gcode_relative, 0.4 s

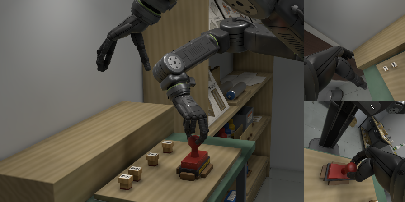R 422 -72 112, 2 0 -100, -78 63 -1, 25, tips 12 18 104, 20 56 105, 6 56 105, -9 36 47, -18 35 43. L 543 128 339, 0 0 -100, -100 0 0, 81, tips 13 10 103, 18 -89 104, 3 -90 105, -11 -90 102, -24 -88 86. Base. Camera 238 1081 506, 24 -94 -24, -97 -25 -3

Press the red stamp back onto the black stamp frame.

T1 G91 G1 X-0.3 Y0.2 Z-0.7 A0.0 B0.0 C0.0 S9.8
T1 M100 (thumb) 1.1 0.0 0.2
T1 M100 (index) 0.2 -1.5 -0.9
T2 G91 G1 X-0.5 Y-0.1 Z0.3
